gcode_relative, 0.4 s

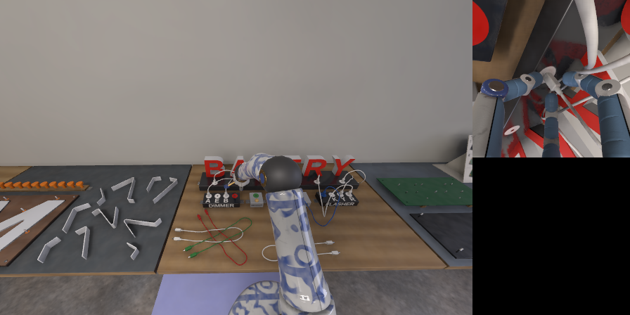R 706 109 66, 62 0 -79, 79 -1 62, 28, tips 0 -21 147, 20 13 147, -18 11 147. Base. Camera 28 149 715, 82 -2 -58, -2 -100 0

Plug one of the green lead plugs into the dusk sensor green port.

G91 G1 X-20.8 Y0.1 Z29.4 A0.0 B0.0 C0.0 S25.3
M100 (thumb) 0.0 1.2 -0.2
M100 (index) -2.5 -3.5 0.0
